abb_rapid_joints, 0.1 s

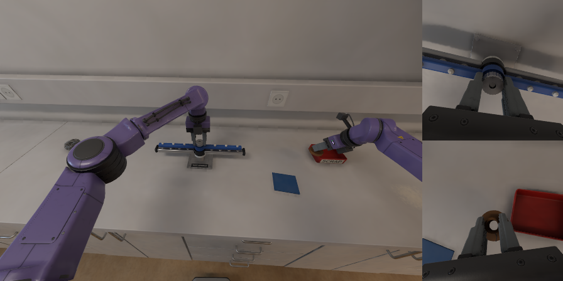R joints 106 75 73 83 82 68 -31, 610 -473 103, 50 16 -85, 30 -95 -1, 23. L joints 98 9 87 52 -45 -114 -98, 624 58 118, 0 0 -100, 2 -100 0, 34. Torso joints 750. Base. Camera 134 1 572, 74 1 -67, 1 -100 0
T_ROB_R: MoveAbsJ [106.0,75.2,72.8,82.9,82.5,67.7,-30.6], vmax, fine, tool0;
T_ROB_R: g_MoveTo 23.5;
T_ROB_L: MoveAbsJ [97.8,9.0,87.0,51.6,-45.0,-114.4,-98.4], vmax, fine, tool0;
T_ROB_L: g_MoveTo 34.3;
Set_torso [749.7];
Set_base [0.0,0.0,0.0];

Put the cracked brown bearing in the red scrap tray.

T_ROB_R: MoveAbsJ [100.5,68.7,76.7,65.0,84.5,67.4,-34.1], vmax, fine, tool0;
T_ROB_R: g_MoveTo 0.0;
T_ROB_L: MoveAbsJ [94.9,9.3,92.2,51.9,-48.6,-117.3,-128.8], vmax, fine, tool0;
T_ROB_L: g_MoveTo 0.0;
Set_torso [753.0];
